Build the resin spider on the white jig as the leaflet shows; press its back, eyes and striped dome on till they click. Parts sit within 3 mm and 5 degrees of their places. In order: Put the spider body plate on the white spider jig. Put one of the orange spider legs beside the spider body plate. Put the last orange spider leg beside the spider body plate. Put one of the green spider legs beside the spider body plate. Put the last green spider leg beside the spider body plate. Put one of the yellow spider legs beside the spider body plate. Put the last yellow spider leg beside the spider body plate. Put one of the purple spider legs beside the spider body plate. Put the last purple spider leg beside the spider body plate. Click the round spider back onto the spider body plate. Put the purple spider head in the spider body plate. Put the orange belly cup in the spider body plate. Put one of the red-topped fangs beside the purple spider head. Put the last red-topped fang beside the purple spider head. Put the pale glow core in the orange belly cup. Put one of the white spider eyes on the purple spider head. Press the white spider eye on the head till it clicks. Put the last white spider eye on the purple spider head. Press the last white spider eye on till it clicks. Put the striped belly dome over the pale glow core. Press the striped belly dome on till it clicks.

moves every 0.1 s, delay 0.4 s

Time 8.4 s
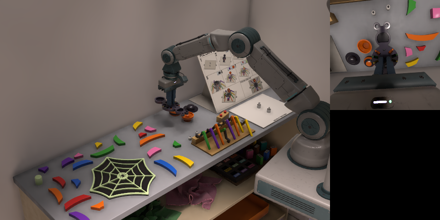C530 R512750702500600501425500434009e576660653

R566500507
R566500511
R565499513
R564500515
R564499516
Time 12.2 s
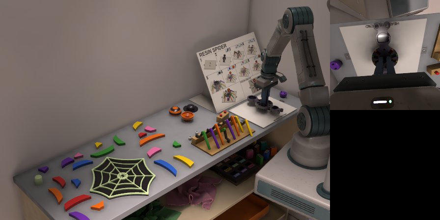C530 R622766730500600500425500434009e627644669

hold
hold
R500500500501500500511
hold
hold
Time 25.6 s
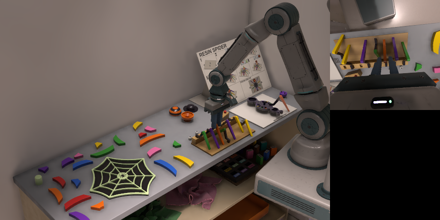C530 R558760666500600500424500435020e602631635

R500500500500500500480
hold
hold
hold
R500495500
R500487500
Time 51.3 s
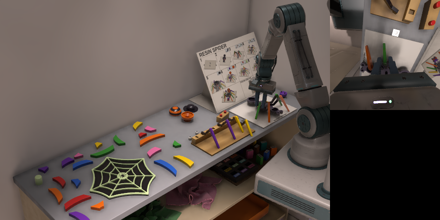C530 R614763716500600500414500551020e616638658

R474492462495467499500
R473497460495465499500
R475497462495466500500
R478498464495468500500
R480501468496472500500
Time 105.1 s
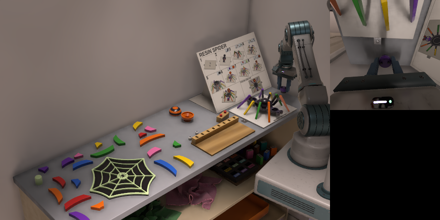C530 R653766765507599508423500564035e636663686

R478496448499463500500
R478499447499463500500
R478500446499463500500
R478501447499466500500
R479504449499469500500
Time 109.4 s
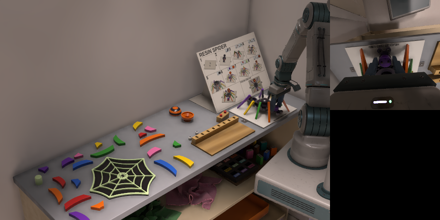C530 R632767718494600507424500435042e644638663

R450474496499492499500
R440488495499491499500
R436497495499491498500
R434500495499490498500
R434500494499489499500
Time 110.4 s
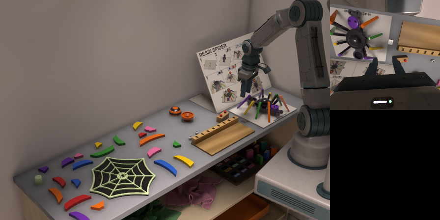C530 R592748715497600504442501419042e628633653

R435500494499489499500
R436500495499490499500
R439503495499491499500
R443507495499492499500
R455515496500493500500
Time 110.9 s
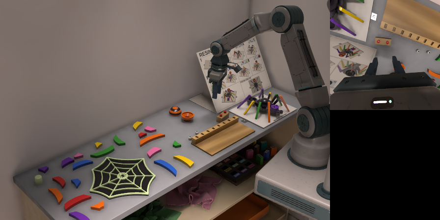C530 R559748713499600502459501409042e614640660

R471524497500495500500
R486530499500497500500
R494529500500498500500
R499523500500498500500
R501515500
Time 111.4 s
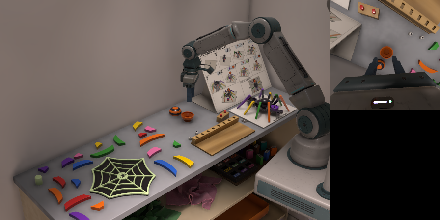C530 R532752711501600500473501404042e596653665

R501509500
hold
R500502500
hold
hold
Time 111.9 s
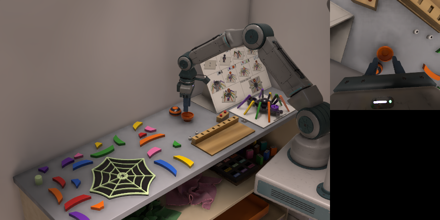C530 R529764711501600500476500403042e591660668

hold
hold
hold
R500500500500500500531
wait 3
R500501500
R500504499
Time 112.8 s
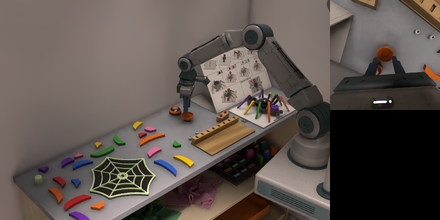C530 R529765711501600500476500403043e591660668

R500509499
R500514499500500501500
R499517500
R500518500
R500515500
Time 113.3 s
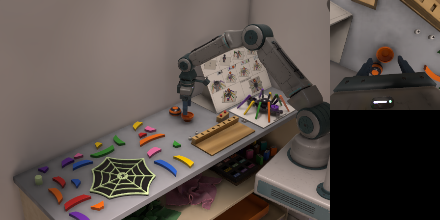C530 R529766711501600500476500403073e591661668

R500510500
R500506500
hold
hold
hold
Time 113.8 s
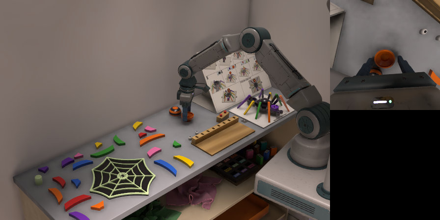C530 R529774711500600500476500403073e589664670

R500499500500500500460
R500500500500500500460
R500500500500500500460
R500500500500500500490
R500498500500500500490
R500491500500500500490
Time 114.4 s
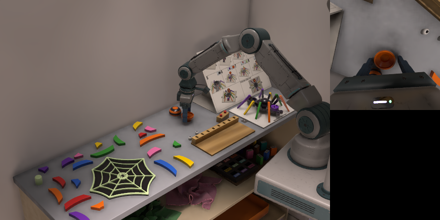C530 R529775711500600500476500403065e589665671

R500481500500501500500
R500467500500503500500
R502455500500504500500e513479492
R511447501500506500500
R525447503500508500500
R543462505499510500500
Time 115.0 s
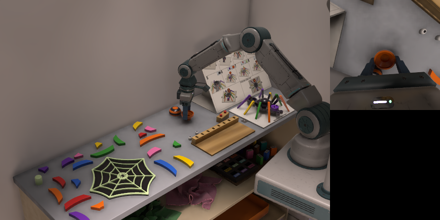C530 R529771711500600500475500403057e590663670

R558482508499511500500
R565496513499512500500
R566499518500512499500
R564500521500512499500
R563500525500512500500
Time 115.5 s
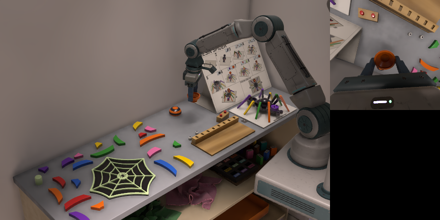C530 R538748712500600501464500407057e600649664

R562500527500513500500
R562499530500513500500
R559500532500512500500
R557501535500511500500
R551504537500509499500
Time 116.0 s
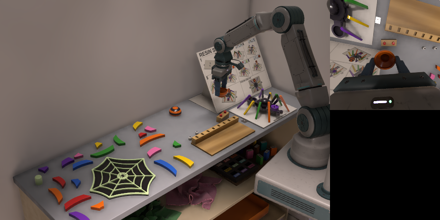C530 R571747720500600500445500416057e617641662

R544508536500508499500
R531518527500506500500
R520527517500505500500
R509531508
R502528503501502500500e502513512
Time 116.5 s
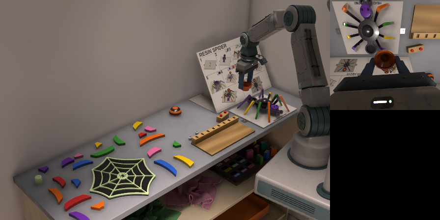C530 R600747736500600500430500429057e628642667

R499520500
R500512499
R500506499
R500503500
R500501500
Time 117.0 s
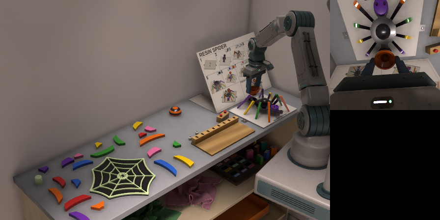C530 R610760745500600500424500434057e631651676

hold
hold
hold
hold
R499500500
R499502500
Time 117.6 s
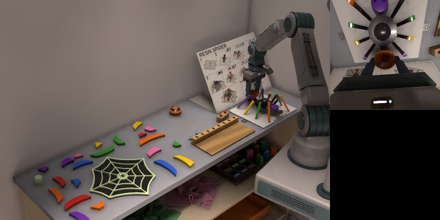C530 R610763744500600500424500435057e631652677

R499504500
R500505500499500499500
R500505500
R499505500500500500500
R500504500
R500504500
R500504500
R500504500
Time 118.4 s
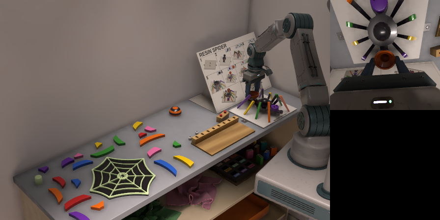C530 R610765744501600499424500435057e630653678

R500503500
hold
hold
hold
R500500500500500500510
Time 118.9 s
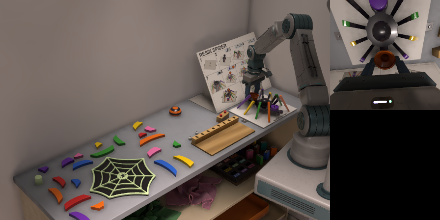C530 R609767745500600500424500435057e630654679

R500500500500500500507
hold
hold
R500496500
R500488500
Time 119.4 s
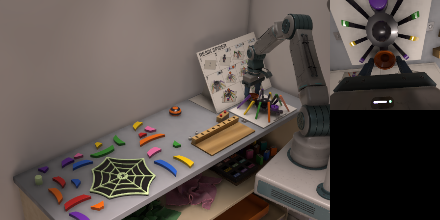C530 R609768745500600500424500435065e630654679

R498476498500499500500
R495465495500498500500
R484467486500497500500
R468478473500496500500
R455490462499494500500
R450496459499493499500
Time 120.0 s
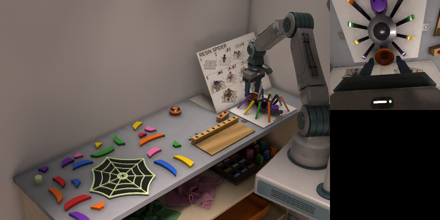C530 R609762744500600500425500434064e631652677

R453498461500494500500
R456499463500495500500
R462502467500496500500
R468507473499496500500
R478513482499497500500
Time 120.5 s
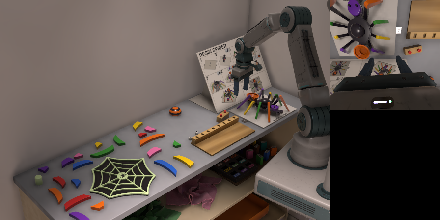C530 R590753729501600500431500428064e624643667

R489519491
R497519497
R500515499
R500508500
R500504500
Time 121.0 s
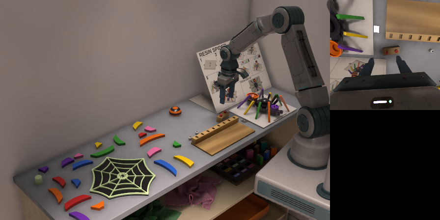C530 R574757716501600499436500423064e615641662

hold
hold
hold
hold
hold
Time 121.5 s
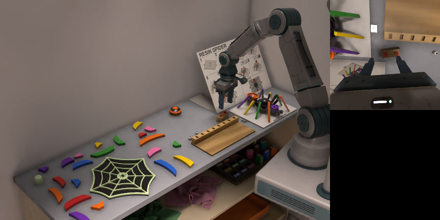C530 R574762716501600499436500423064e613644665

hold
R500500500500500500460
R500500500500500500460
R500500500500500500470
hold
R500502499
R499506498
R499512498501499500500
R500517499
R500518499
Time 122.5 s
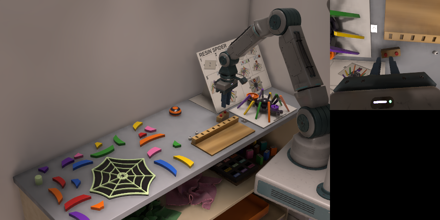C530 R574762716501600499436500423023e613644665

R500514500
R500509500
hold
hold
R500500500
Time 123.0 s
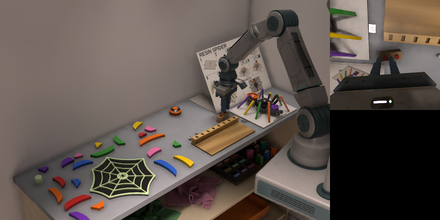C530 R574768715501600500437500423023e612646667

hold
R500500500500500501477
hold
hold
hold
R500499500
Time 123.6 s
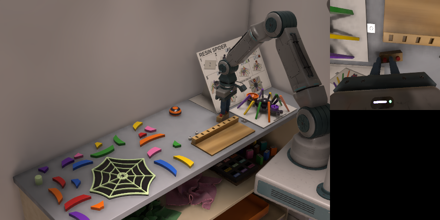C530 R574771715501600500437500423023e611648668

R500492500
R501483500
R503471498500501500500
R508465493500503500500
R522468481500506499500e520474475
R538478470499509499500e525472470
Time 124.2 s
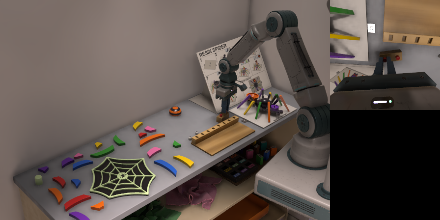C530 R574769715500600500437500423010e612647667

R550487466499512500500
R555492469499513500500
R559494479500514500500
R561495491500515500500
R561494505500515500500
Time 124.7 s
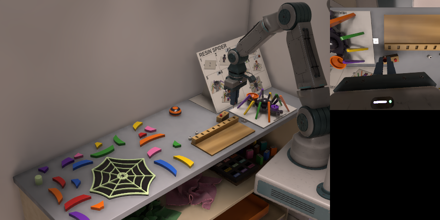C530 R585755706500600500429500429010e619636656

R559495515499514499500
R552496523499512499500
R545499526500510500500
R537505524500508500500
R528512519500506500500
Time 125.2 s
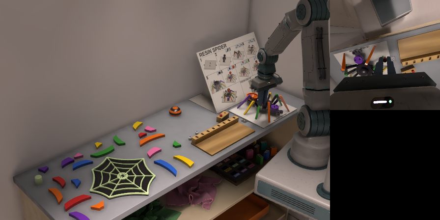C530 R614752700499600500414500449010e631628644

R516518512500504499500
R506521505
R501517501
R500511499
R500505500
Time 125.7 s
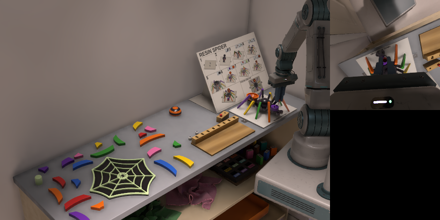C530 R633754711499600499407499463010e638631650

hold
R500501500
hold
hold
hold
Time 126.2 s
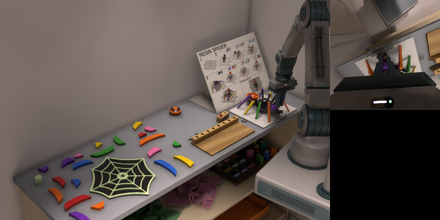C530 R634760711500600500407500464010e638634656

hold
R500501500
R500503500501500500500
R500505500
R500506500501500500500
R500506500
R500505500
R500505500
R500506499
